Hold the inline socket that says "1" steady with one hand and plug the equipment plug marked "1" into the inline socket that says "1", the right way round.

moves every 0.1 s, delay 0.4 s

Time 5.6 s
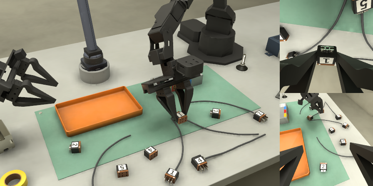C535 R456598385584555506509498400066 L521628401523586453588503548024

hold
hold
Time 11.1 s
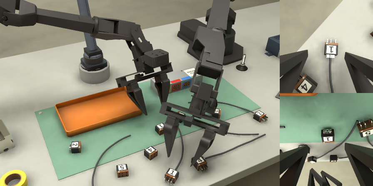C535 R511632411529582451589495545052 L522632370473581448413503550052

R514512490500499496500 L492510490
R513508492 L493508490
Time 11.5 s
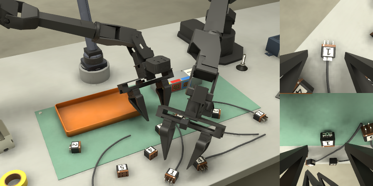C535 R512636409530582451588496547052 L519634369473581448414504550052

R508496498
hold
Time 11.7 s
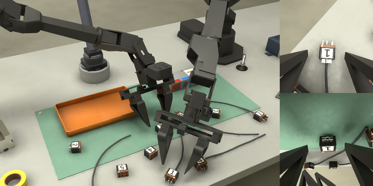C535 R513639408530582451588496547052 L519636369473581448414504551052

hold
R505493499500500497460 L496488495497500501460
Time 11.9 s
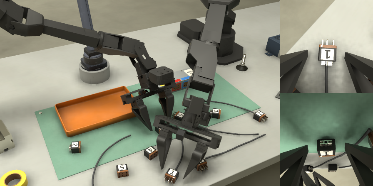C535 R514642407531582451588495548052 L518640368473581448414504551052

R505493499500500498460 L496488495497500501460
R505493499500500498460 L496489495497500501460
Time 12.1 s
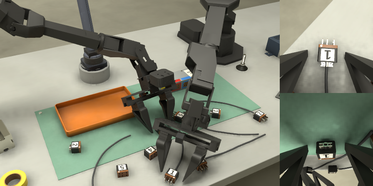C535 R515643406531582451588495548052 L518642368473581448414504551052

R504493499500500498460 L497489495497500501460
R504492499500500498466 L497489495497500501467
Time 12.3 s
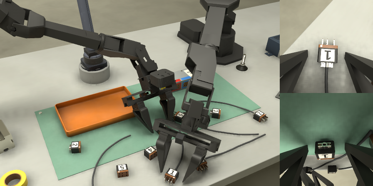C535 R515643406531582451588494548052 L518642368473581448414504551052

hold
hold
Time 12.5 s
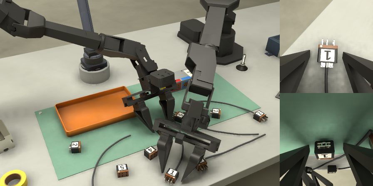C535 R515643406532581451588494547043 L518642368473581448414504551042

hold
R504474497501500497500 L500466495496501501500
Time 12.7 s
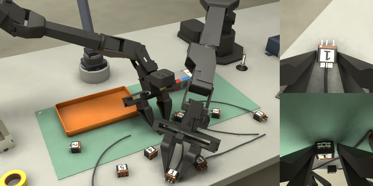C535 R515643406532581451588494547025 L518642368473581448414504551025

R504458494502498496500 L504446496495504502500
R502452486503487499500 L515433501495516500500
R501448477505474501500 L526426505495528500500
R501448467506462502500 L532442507496536500500
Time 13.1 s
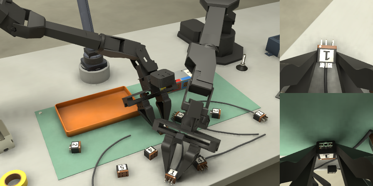C535 R515643406532581451588494547024 L518642367473581448414504551024

R502452458507455501500 L532467508499536502500
R503455450506452498500 L522482504499528503500
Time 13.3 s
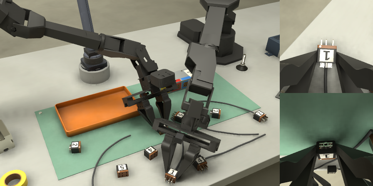C535 R515643406531582452587495548024 L518641368473582449415504552024

R504459446505452495500 L512490500498518503500
R507468444505452493500 L504497497499509502500
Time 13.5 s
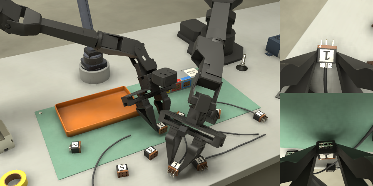C535 R514639404533584457582498558024 L521636370467582454423505563024

R509476445505453491500
R511479448504453488500
